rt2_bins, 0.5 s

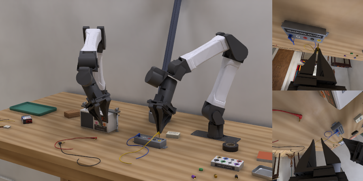R 356 -50 884, 1 55 -84, -86 43 27, 22. L 284 165 868, 59 0 -81, 1 100 0, 7. Camera 1723 988 1438, -81 -53 -24, -54 84 0

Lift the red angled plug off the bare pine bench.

0 129 107 122 121 104 198 181 128 128 128 128 128 128 255
